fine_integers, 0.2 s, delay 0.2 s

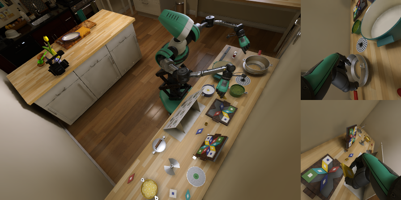R 608 -223 224, 0 -1 -100, 18 -98 0, 17, tips 15 25 124, 15 69 125, 7 45 63, -10 43 56, -22 42 51. L 539 395 175, 38 26 -89, -57 82 0, 39, tips 15 -10 124, 15 -84 125, 6 -43 74, -10 -41 66, -22 -39 59. Base. Camera 745 -976 1260, -47 32 -82, 75 63 -19
60823,-22341,22437,31242,2805,-78,1700,1512,2467,12429,1501,6863,12525,661,4470,6269,-1000,4302,5599,-2193,4175,5101,53941,39463,17466,-8073,25532,1956,3912,1500,-964,12424,1502,-8412,12520,637,-4340,7395,-1006,-4069,6558,-2166,-3895,5943,0,0,0

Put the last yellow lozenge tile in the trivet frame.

61052,-21404,12098,31395,126,-28,150,1627,3911,12074,1707,5372,12127,662,4472,6261,-1010,4324,5576,-2140,4137,5099,53949,39341,17599,-8065,25526,1963,3910,1506,-988,12424,1504,-8398,12520,635,-4351,7358,-1009,-4075,6563,-2123,-3945,5907,8,-9,1
